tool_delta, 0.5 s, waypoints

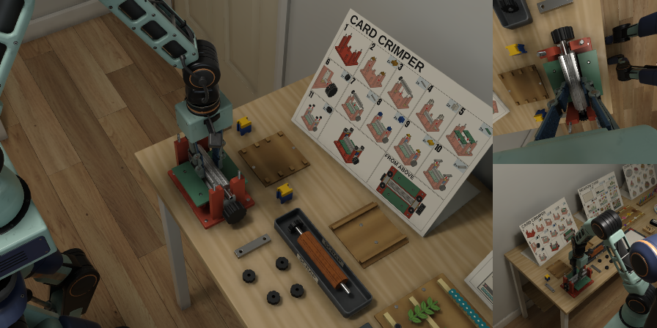R -74 1015 805, 1 100 1, -85 1 -53, 30. Base. Camera 1104, 0 78 62, 100 -1 0

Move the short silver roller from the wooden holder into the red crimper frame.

R500500503500499501471 B500500500
